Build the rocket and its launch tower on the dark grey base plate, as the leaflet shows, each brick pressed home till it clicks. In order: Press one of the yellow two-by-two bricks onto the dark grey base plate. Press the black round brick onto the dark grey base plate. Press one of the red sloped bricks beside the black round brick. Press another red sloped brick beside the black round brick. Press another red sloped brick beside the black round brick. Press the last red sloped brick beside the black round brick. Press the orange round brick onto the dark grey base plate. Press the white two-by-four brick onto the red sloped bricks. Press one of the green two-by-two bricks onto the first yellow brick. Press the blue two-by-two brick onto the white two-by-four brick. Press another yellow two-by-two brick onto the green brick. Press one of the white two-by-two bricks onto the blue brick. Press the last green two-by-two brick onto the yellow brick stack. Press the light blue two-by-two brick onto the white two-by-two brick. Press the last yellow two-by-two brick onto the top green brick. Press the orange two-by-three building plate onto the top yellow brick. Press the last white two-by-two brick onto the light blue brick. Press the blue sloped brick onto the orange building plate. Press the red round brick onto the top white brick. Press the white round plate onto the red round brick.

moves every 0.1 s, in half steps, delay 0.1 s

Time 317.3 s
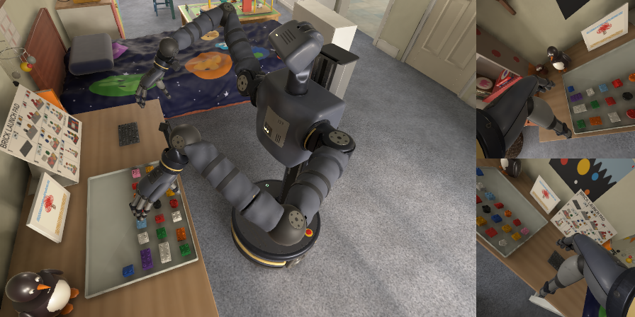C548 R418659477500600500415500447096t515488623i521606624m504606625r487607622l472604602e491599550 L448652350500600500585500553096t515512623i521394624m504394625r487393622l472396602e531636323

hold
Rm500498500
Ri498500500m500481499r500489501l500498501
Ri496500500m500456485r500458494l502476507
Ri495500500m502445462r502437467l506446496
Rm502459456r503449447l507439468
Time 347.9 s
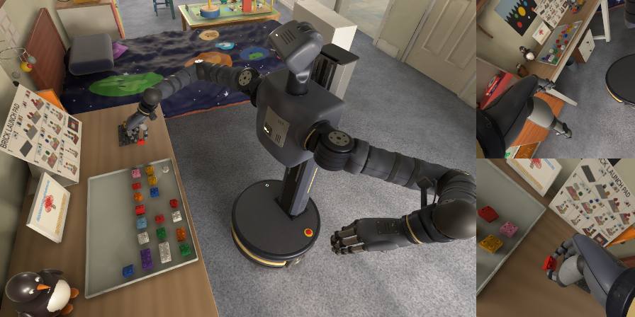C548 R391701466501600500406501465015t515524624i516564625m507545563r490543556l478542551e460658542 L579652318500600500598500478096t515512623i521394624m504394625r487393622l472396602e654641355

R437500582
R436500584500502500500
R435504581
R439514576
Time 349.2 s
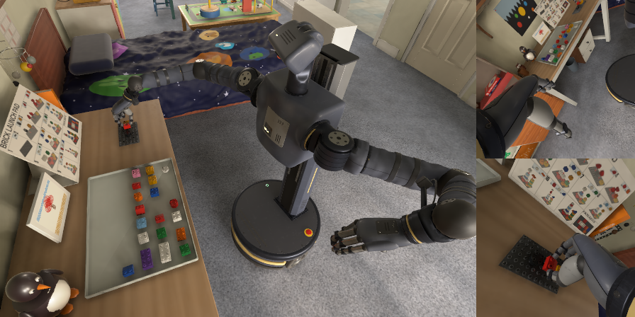C548 R365709499500600500405500467015t515524624i516564625m507545562r490543556l478542551e460659542 L579652318500600500598500478096t515512623i521394624m504394625r487393622l472396602e654641355

R492502497501512496500
R494512498
R498522499
R500524500
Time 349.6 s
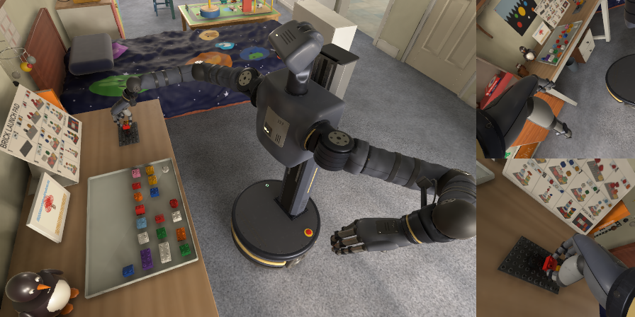C548 R364710499501600501404502472015t515524624i516564625m507545562r490543556l478542551e459660540 L579652318500600500598500478096t515512623i521394624m504394625r487393622l472396602e654641355

R501522496
R501516496
R501512496
R501512498t506536486
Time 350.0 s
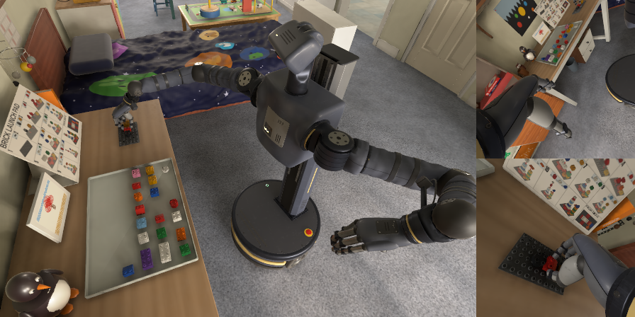C548 R364714498501600501404502472015t515524624i516564625m507545562r490543556l478542551e459661540 L579652318500600500598500478096t515512623i521394624m504394625r487393622l472396602e654641355

R500514500e498496499
R500520500
R500524500
R500524500
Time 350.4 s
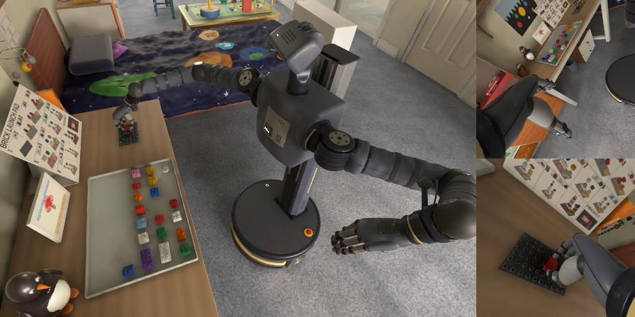C548 R364715498501600501404501473015t515524624i516564625m507545562r490543556l478542551e459661540 L580652318499600500598501478096t515512623i521394624m504394625r487393622l472396602e654641356

hold
hold
R500512500t505528491i504475490
R500506500t502510498i501491498
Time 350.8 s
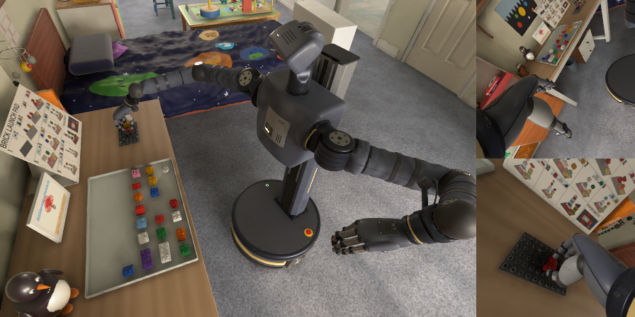C548 R364716498501600501404501473015t515524624i517564625m507545562r490543556l478542551e459661540 L580652318499600500598501478096t515512623i521394624m504394625r487393622l472396602e654641356

R501504498t499499500i498500500
R501502498t497498500i495502500
Rt499497500i499503500
Rt500497500i499504500
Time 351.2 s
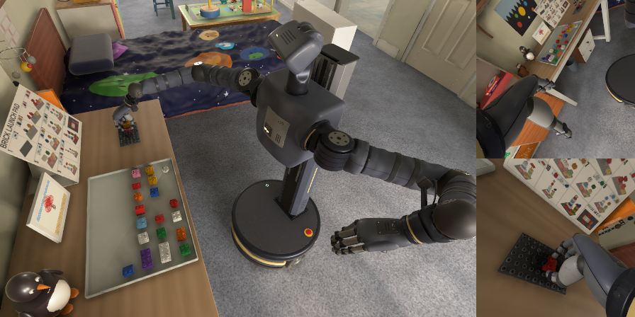C548 R364716498501600501404501472019t515521624i518566626m507545562r490543556l478542551e459661540 L579652318500600500598500478096t515512623i521394624m504394625r487393622l472396602e654641356

R500498500t500491500i498512500m500499505r500498504l501498502
R500492500t500494500i498510500m500498507r500499504l500499503
R501472498m500499509r500498507l501498506
R504450493t501500500l500499503
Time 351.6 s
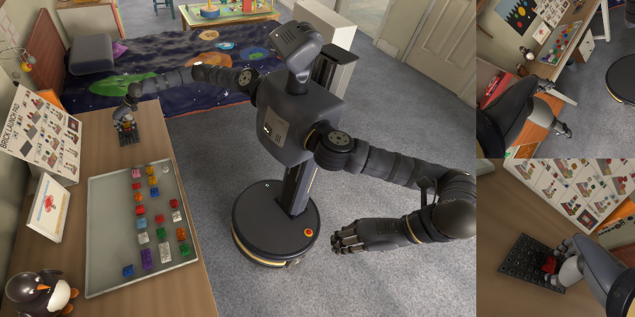C548 R364715498502600501404502472031t515514624i516577626m507543568r490541559l478541553e459661540 L579652318500600500598500478096t515512623i521394624m504394625r487393622l472396602e654641356

R513440468t500501500m499501504r500500503l501498503
R524442441r500500502l500499503
R532462416m500500502r500500502
R536482405
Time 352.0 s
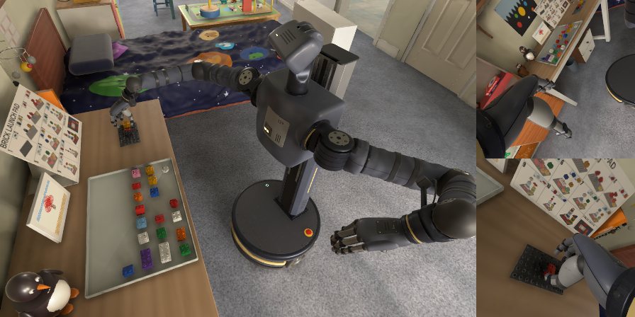C548 R368703489501600501404501472031t515515624i516578626m506544573r490541564l479539558e458658540 L579652318500600500598500478096t515512623i521394624m504394625r487393622l472396602e654641355

R536494400500498500500r500500501
R537498401r500500501
R538500399
R538500399500498500500
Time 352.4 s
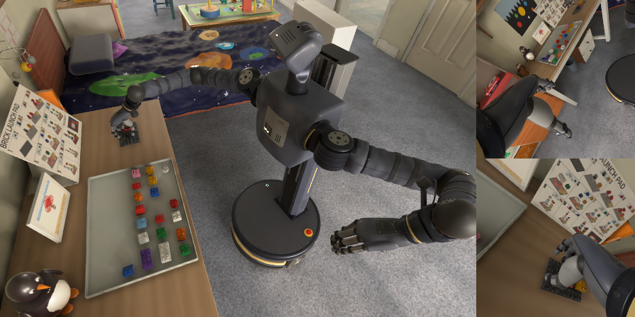C548 R376701468501600501404501472030t515515624i516578626m507543574r490540566l478539559e455662534 L579652318500600500598500478096t515512623i521394624m504394625r487393622l472396602e654641355

R537500401
R537500401e475518447
R537500401498498499500
R537500401
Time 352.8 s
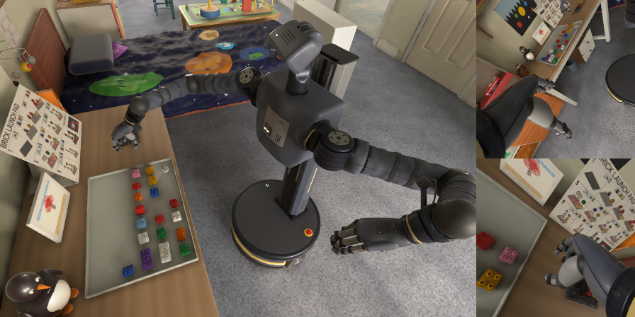C548 R385701446501600501404501471030t515515624i516578626m507543574r490540566l478539559e449667523 L579652318500600500598500478096t515512623i521394624m504394625r487393622l472396602e654641356

R539502401500498500500
R537500401
R537500401
R537500401500498500500
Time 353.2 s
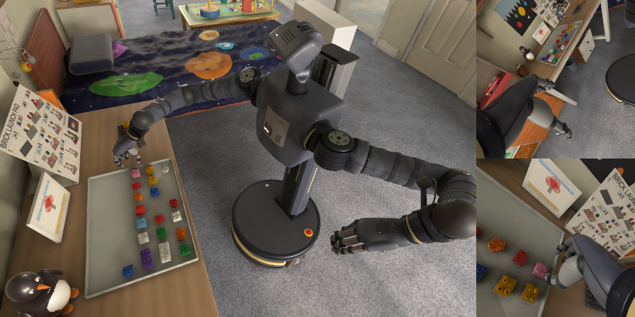C548 R393701425501600500405501470030t515515624i516578626m507543574r490540566l478539559e445672508 L579652318500600500598500478096t515512623i521394624m504394625r487393622l472396602e654641356

R539502401e489506420
R537500401
R537500401
R539504403499498502500
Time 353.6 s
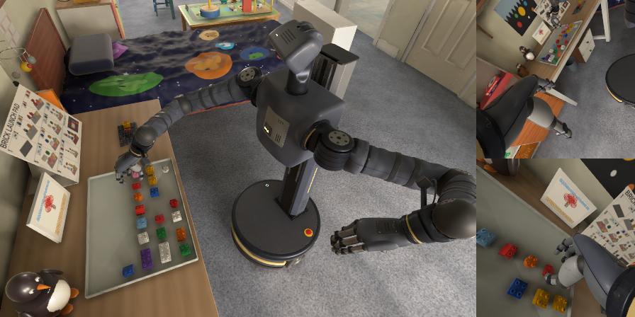C548 R402701403501600501405501469030t515515624i516578626m507543574r490540566l478539559e442673490 L579652318500600500598500478096t515512623i521394624m504394625r487393622l472396602e654641356

R535514408
R531526420
R522534448
R510536476
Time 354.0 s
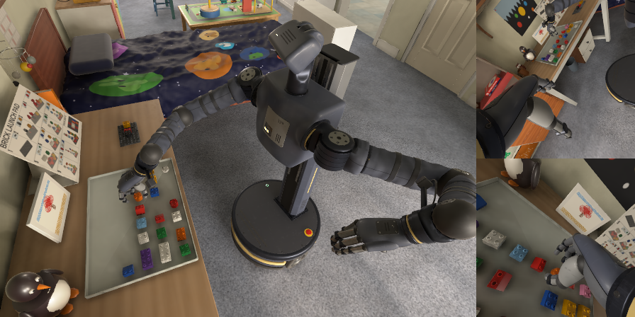C548 R409705384500600501405500468030t515515624i516578626m507543574r490540566l478539559e444675472 L579652318500600500598500478096t515512623i521394624m504394625r487393622l472396602e654641356

R502522494
hold
hold
R500500500
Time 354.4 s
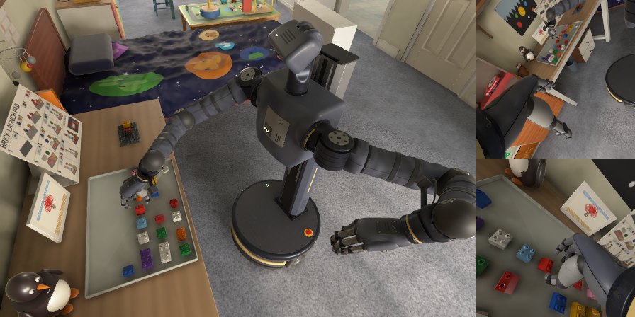C548 R410709383500600500405500468030t515515624i516578626m507543574r490540566l478539559e446677469 L579652318500600500598500478096t515512623i521394624m504394625r487393622l472396602e654641356

R500502500t500504500i499496500
R499514502t500505500i499495500e498500506
R499526502i500495500
R499528502t500504500i500494500
R501524503t500504500i500494500
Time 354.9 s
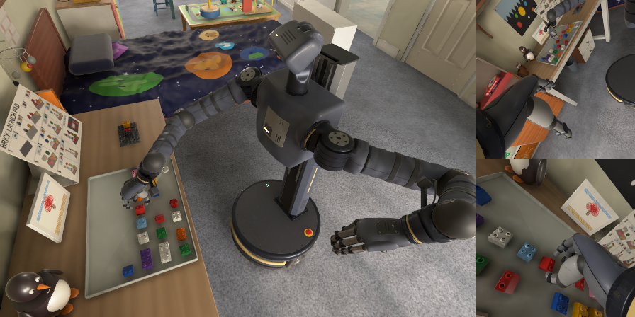C548 R409712383500600500405500468024t515519624i515573626m507543574r490540566l478539559e446678470 L579652318500600500598500478096t515512623i521394624m504394625r487393622l472396602e654641355

R500518500i500494500
R500510500t500504500i500494500
R500504500t500501500i500494500
Rt500505499i501492498
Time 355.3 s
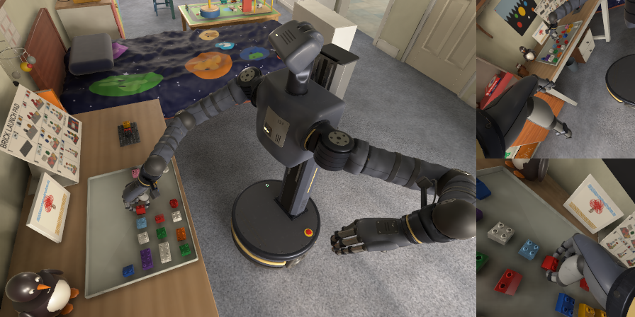C548 R409716383500600500405500468018t515523624i515567626m507543574r490540566l478539559e447679470 L579652318500600500598500478096t515512623i521394624m504394625r487393622l472396602e654641355

Rt502519495i504480493m500500497r500500498l501501498
Rt503532489i506469486r500500497
Rt504536486i506467484m500500497l501501497
Rt504537486i506466484m500500497r500500497
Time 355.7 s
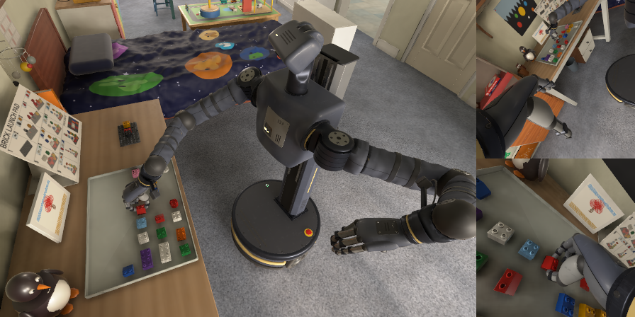C548 R409716383500600500405500468015t515524624i516564625m507543572r490541564l479540558e447680470 L579652318500600500598500478096t515512623i521394624m504394625r487393622l472396602e654641355

R500496500t504536486m500500497r500500497l500500498
R500476500m500500497l500500498
R498454506m500500497r500500497l500500498
R489438528
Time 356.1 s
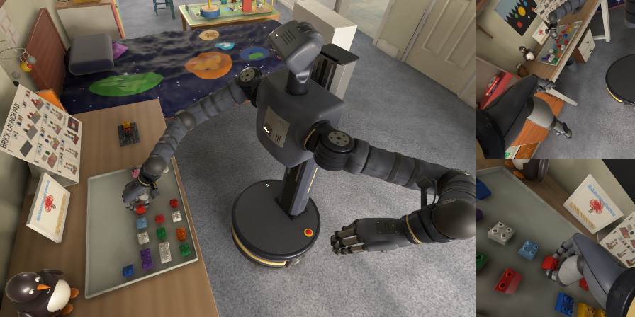C548 R410714383500600500405500468014t515524624i515564625m507544569r490540561l479540555e446679470 L579652318500600500598500478096t515512623i521394624m504394625r487393622l472396602e654641355

R480438554m500500497r500501497l500501498
R470456578
R465476592m500500497r499501498l500501498e489486583
R464492595e495488591
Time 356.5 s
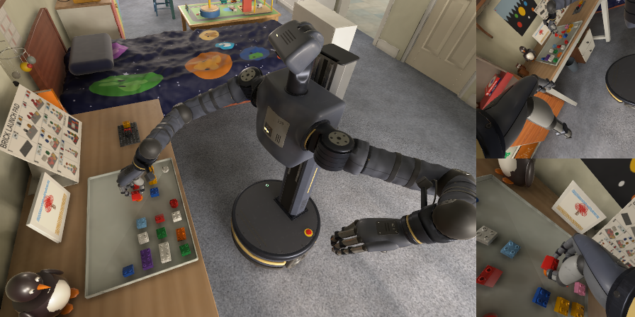C548 R405702394500600500405500468014t515525624i515564625m507544565r490541558l479541552e443675479 L579652318500600500598500478096t515512623i521394624m504394625r487393622l472396602e654641355

R464498595
R465500598m500501499r500501499l500501499
R463500597
R463500597
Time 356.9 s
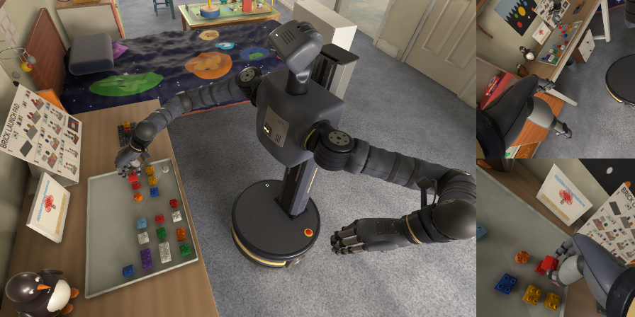C548 R397701414500600500405500468015t515525624i515564625m507544563r490542557l478541551e443673498 L579652318500600500598500478096t515512623i521394624m504394625r487393622l472396602e654641356

R463500597
R463500597
R464500595
R463500597e523472569
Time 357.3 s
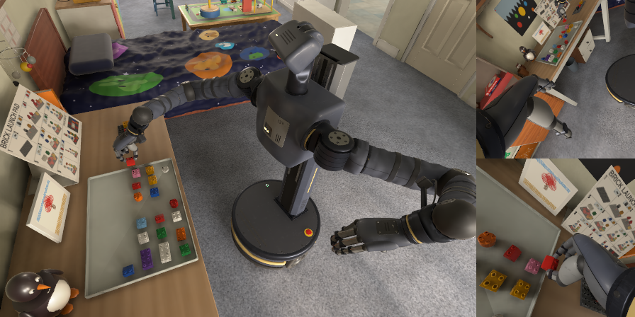C548 R389701436500600500405500468015t515525624i515564625m507545563r490542556l478542551e447670515 L579652318500600500598500478096t515512623i521394624m504394625r487393622l472396602e654641356

R463500597
R463500597
R466500596
R463500597
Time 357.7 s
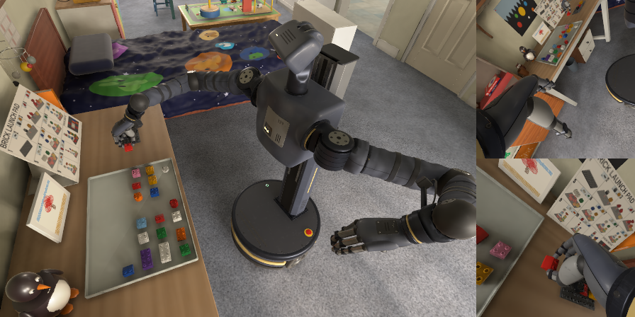C548 R381702457500600500405500468015t515525624i515564625m507545563r490542556l478542551e452665529 L579652318500600500598500478096t515512623i521394624m504394625r487393622l472396602e654641356

R464506595
R466516590
R471526579
R481532551
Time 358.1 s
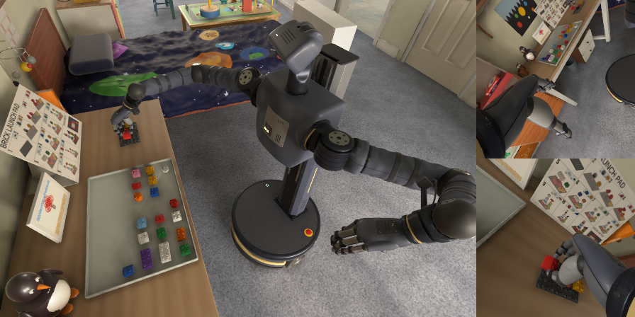C548 R373703477500600500405500468015t515525624i515564625m507545563r490542556l478542551e457660537 L579652318500600500598500478096t515512623i521394624m504394625r487393622l472396602e654641356

R490534522
R499522504
hold
R500500500
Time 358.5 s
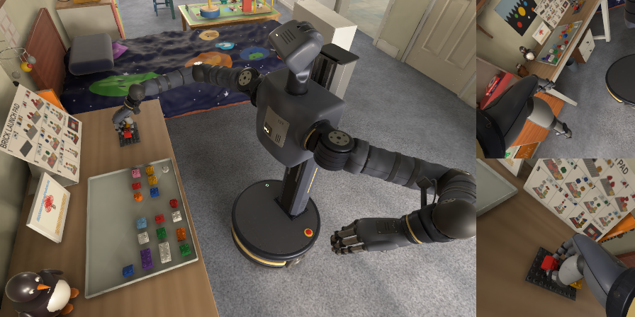C548 R371709484500600500405500468015t515525624i515564625m507545563r490542556l478542551e459661539 L579652318500600500598500478096t515512623i521394624m504394625r487393622l472396602e654641356

R500500500
R501500498500498500500
R501500498500492500500
R499500497500488500500
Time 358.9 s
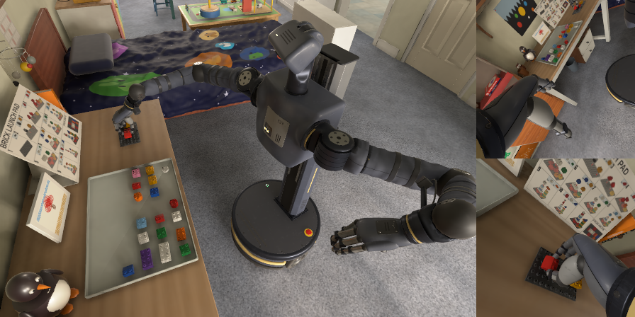C548 R371709484500600500406500467015t515525624i515564625m507545563r490542556l478542551e459661539 L579652318500600500598500478096t515512623i521394624m504394625r487393622l472396602e654641356

R498510499500490500500
R500520500
R499524502501500498500
R499522504
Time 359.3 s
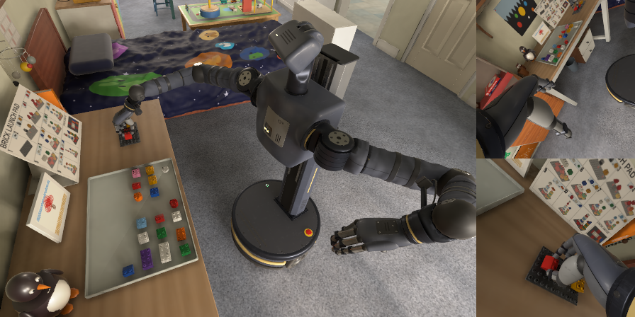C548 R371712484500600500408500462015t515525624i515564625m507545563r490542556l478542551e459661539 L579652318500600500598500478096t515512623i521394624m504394625r487393622l472396602e654641356

R499516504
R499512502
R500510500
R500514500
